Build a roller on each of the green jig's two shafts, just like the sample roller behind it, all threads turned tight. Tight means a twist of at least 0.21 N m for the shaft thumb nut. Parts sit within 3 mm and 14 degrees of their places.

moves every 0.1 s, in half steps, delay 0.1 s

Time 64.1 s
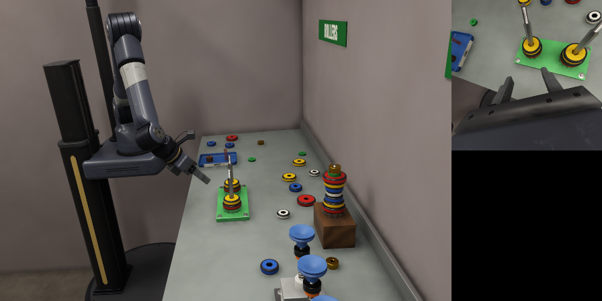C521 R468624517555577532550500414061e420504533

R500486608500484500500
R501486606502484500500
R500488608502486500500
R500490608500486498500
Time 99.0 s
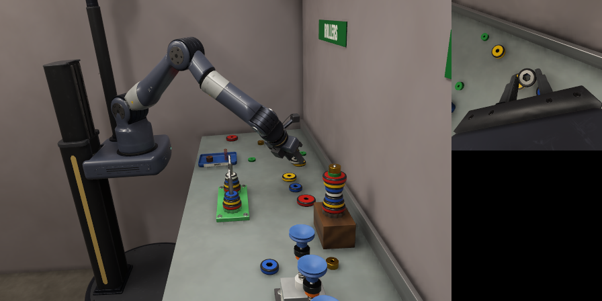C521 R546623531549576542565500424038e461525544

R419466443500514502500
R417466440500516502500
R419468443500516500500
R417466442500516500500
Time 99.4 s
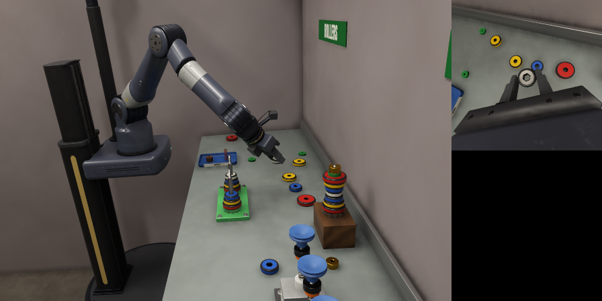C521 R530616520553576536556500417038e449514541

R419466443500514502500
R417466440500514502500
R419468443500516500500
R421466443500516500500
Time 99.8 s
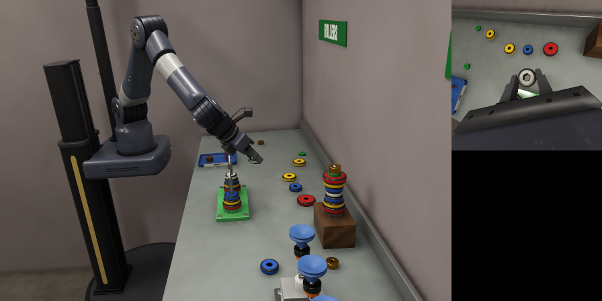C521 R510608506557577529545500411038e436507539

R430470450500514500500
R438476456500512500500
R458492472500508502500
R477504486500504502500
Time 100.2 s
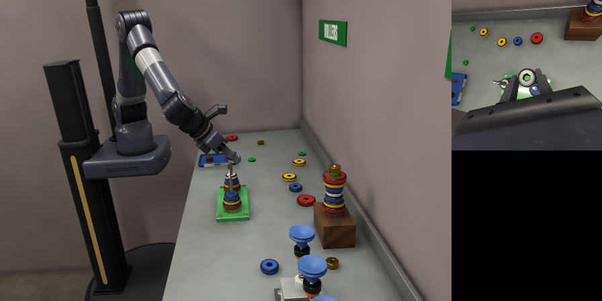C521 R496602495561576523535500406038e426503538

R491506493500502500500
hold
hold
hold
